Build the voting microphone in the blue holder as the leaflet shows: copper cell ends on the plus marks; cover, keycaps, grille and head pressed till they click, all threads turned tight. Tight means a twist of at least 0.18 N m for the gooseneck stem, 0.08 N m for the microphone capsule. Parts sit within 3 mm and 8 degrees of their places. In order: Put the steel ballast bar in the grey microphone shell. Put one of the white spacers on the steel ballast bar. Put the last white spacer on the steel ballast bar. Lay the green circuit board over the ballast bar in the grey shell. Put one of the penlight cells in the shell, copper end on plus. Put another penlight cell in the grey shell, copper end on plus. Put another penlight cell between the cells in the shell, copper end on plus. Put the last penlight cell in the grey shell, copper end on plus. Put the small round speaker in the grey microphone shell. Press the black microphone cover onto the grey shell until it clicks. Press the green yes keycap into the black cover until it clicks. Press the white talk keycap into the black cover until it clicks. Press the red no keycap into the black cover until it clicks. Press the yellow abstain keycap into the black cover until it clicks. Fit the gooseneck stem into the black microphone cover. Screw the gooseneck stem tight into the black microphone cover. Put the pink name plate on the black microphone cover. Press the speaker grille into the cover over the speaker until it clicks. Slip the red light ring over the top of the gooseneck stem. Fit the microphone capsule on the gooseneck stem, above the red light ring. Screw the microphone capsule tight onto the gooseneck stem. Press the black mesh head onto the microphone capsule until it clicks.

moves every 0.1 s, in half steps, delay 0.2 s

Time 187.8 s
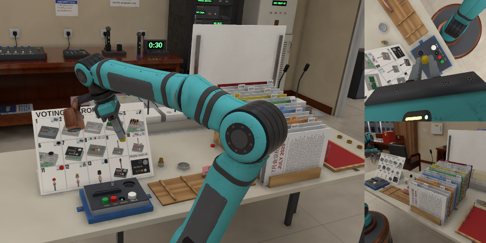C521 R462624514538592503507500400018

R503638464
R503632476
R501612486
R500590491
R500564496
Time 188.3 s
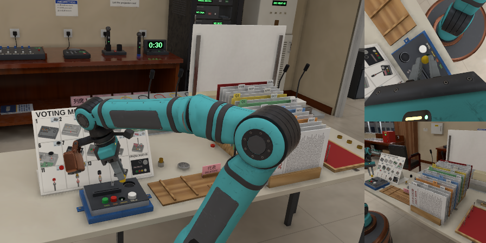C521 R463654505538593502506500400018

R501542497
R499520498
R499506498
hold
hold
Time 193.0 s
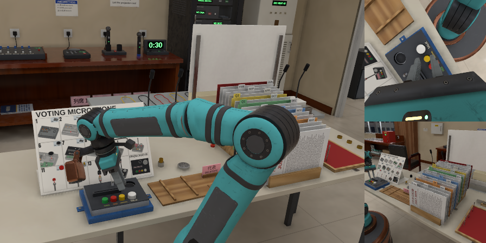C521 R464658505536593502507500400025

R573406549500500509517
R577424553501500506500
R578438555501500506500
R578450555501500506500
R578458555501500506500
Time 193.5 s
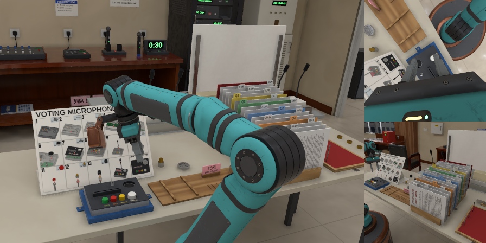C521 R478636516529596502507500400042

R578466555501500506500
R579470557501500506500
R579474557501500506500
R580476559501500506500
R584478561501500506500
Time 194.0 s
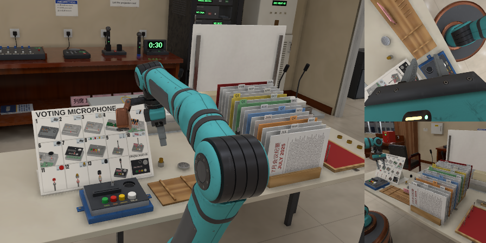C521 R496628528522598501506500400042

R590480564499500507500
R594482567499500507500
R600486570500500509500
R606488576500500509500
R615488581500500509500
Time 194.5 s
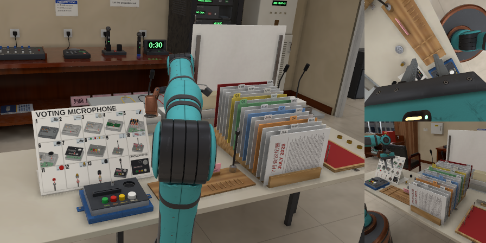C521 R516623542514599501507500400042

R619490583499500510500
R621494584500500509500
R621496584500500509500
R618500581499500507500
R613502577499500507500
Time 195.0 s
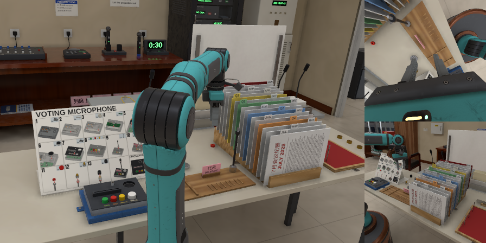C521 R542621561505600501507500400042

R597514568
R576526552501502502500
R547534531501502502500
R522532515
R506522503
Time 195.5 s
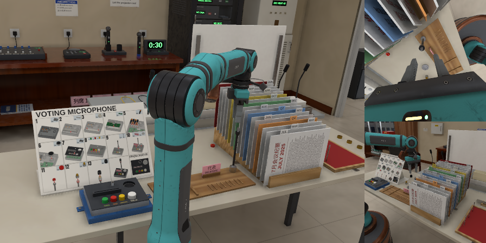C521 R564623576500600500506500400042

hold
hold
hold
hold
hold
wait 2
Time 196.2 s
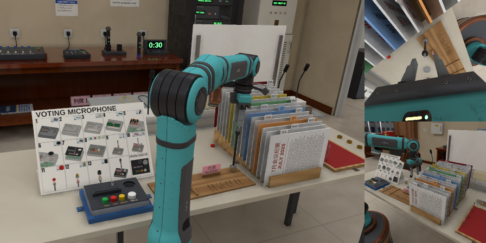C521 R566627578500600500506500400042

R500524500
R501548502
R503558501
R501548497
R498534496
R496524497
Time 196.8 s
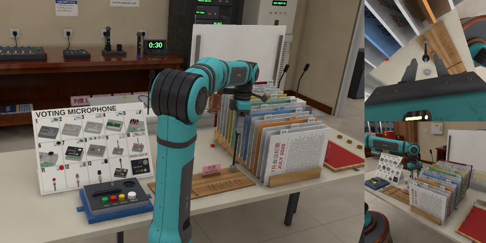C521 R566636578500600500506500400042

hold
R499502498500498500460
R499498498500498500460
R499498498500500500473
hold
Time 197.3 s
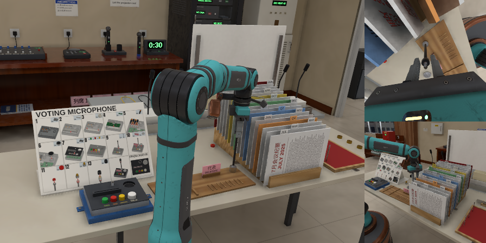C521 R566640578500600500507500400019

R499496498
R499482498
R499462498
R495434496500496500500
R486414492500492500500
R453410478500480500500
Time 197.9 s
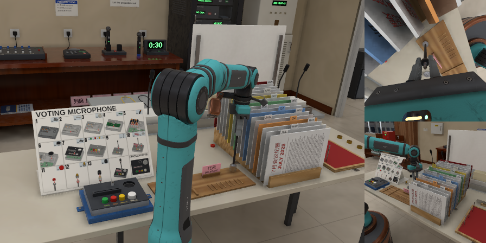C521 R566637578500600500506500400018

R417418461500466500500
R385440445502454499500
R372464438500446500500
R366484435500440500500
R364494436498434501500
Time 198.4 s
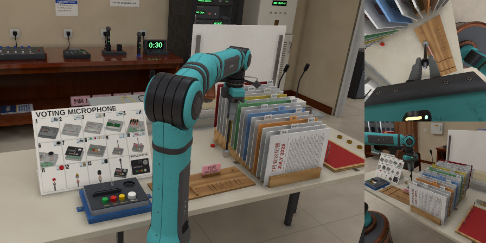C521 R554620572500600500525500403018

R361496435500430500500
R361498435499426503500
R363500434499424503500
R364500436499424503500
R364500436498424501500
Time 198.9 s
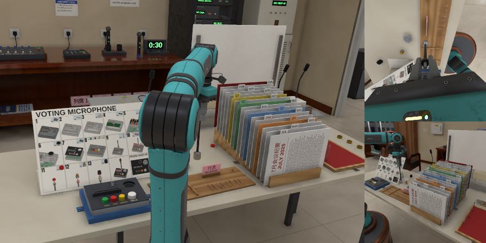C521 R523618558501600500570499429018

R367498436498426501500
R373500440499430503500
R379498441499436503500
R380500443499440503500
R380500443499442503500
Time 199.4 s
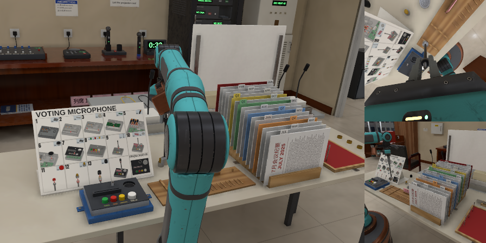C521 R492618544501600500598499480018

R381500442499446503500
R382502444499452503500
R389508447498458501500
R408520457498468501500
R433530469498476501500
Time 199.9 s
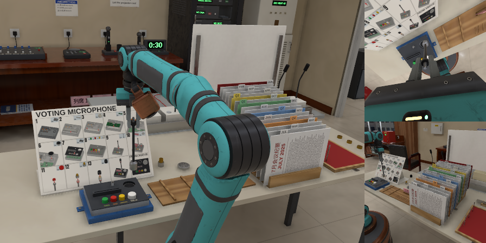C521 R465618531501600501597499524018

R463534482499486503500
R484528491
R496516497
hold
hold
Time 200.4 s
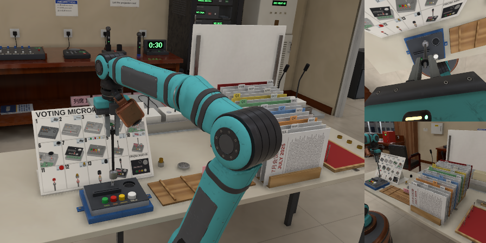C521 R451624525500600500592500540018

hold
R501498497
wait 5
R501500497499500503500
R502502499
R502506499
R499510498
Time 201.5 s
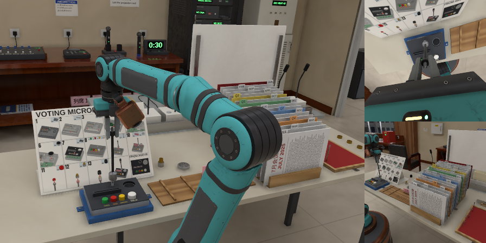C521 R451625525500600500592500540018

R499510498
R499510498
R501510497
R501510497
R501510497
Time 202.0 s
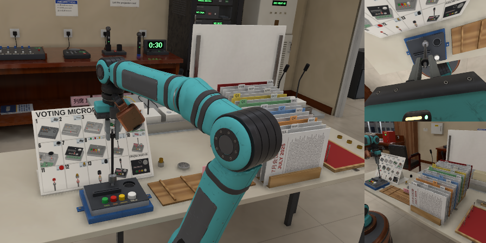C521 R451628525499600500592501540018

R499508498
hold
R499502498
hold
hold
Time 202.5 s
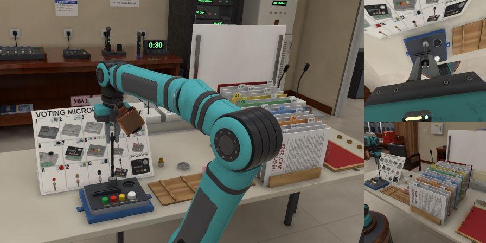C521 R451630525499600500592501540018

R501502497500544500500
R501502497500590500500
R501502497500620500500
R499502498500626500500
R499502498500628500500
R499502498500628500500
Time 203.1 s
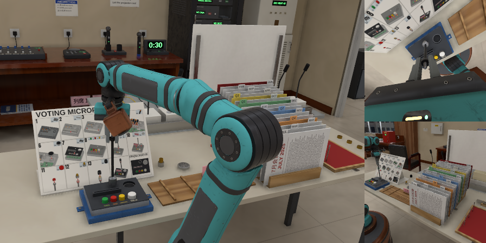C521 R451630525499600500600501497018

R501502497501628502500
R501502497501626502500
R499502498501608502500
R499502498500580500500
R499502498501556502500
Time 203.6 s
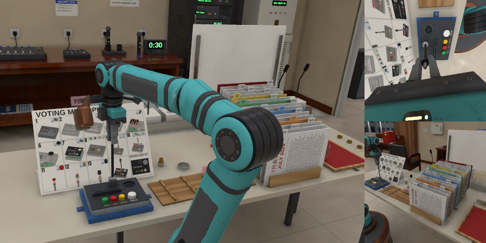C521 R451630525500600501551501414018

R499502498501546502500
R499502498501544502500
R499502498500544500500
R499502498500554500500
R499502498500580500500
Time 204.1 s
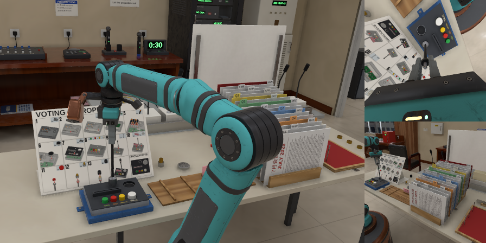C521 R451630525500600501503501400018

R499502498500608500500
R499502498500624500500
R499502498502628499500
R499502498502626499500
R499502498502622499500
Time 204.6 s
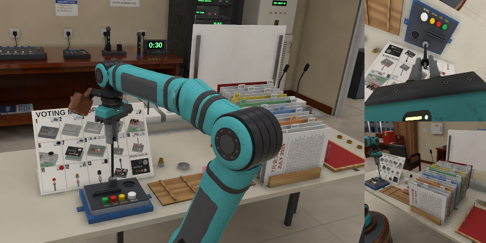C521 R451630525500600500448501414018

R499502498502598499500
R499502498500570500500
R499502498500550500500
R499502498500544500500
R499502498500544500500
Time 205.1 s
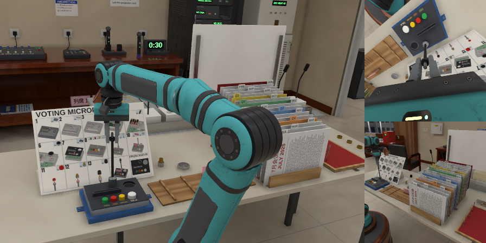C521 R451630525501600500400501492018

R499502498500546500500
R499502498500568500500
R499502498500596500500
R499502498500618500500
R499502498500626500500
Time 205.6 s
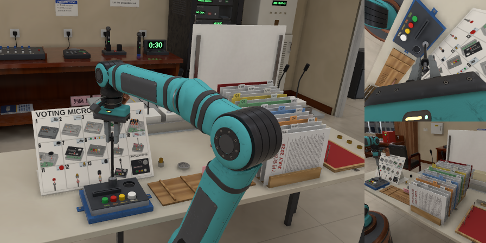C521 R451630525501600500403501524018

R499502498499628498500
R500502500499628498500
R500502500499626498500
R499502498500626500500
R499502498500620500500
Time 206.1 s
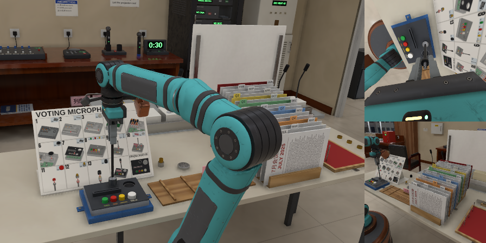C521 R451630525500600500471500596018

R499502498500606500500
R500502500498578501500
R502502499498542501500
hold
R499502498500504500500
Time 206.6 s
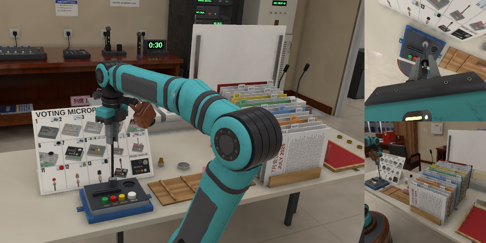C521 R451630525500600500555500584018

hold
hold
hold
R499498498
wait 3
R499498498500500500510
R499498498500500500508
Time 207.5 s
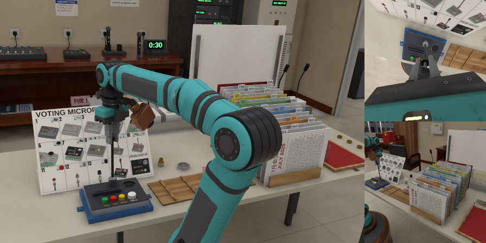C521 R451630525500600500560501580018

hold
hold
R502500499500486500500
R502500499500446500500
R502502499500406500500
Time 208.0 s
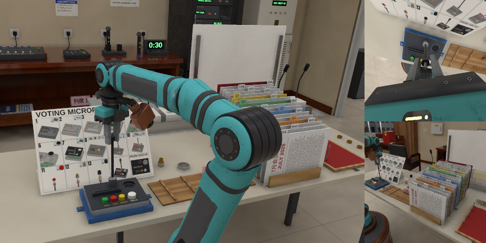C521 R451630525500600500560501580026

R499500498500380500500
R499500498500372500500
R499498498500368500500
R499498498500368500500
R499498498500368500500
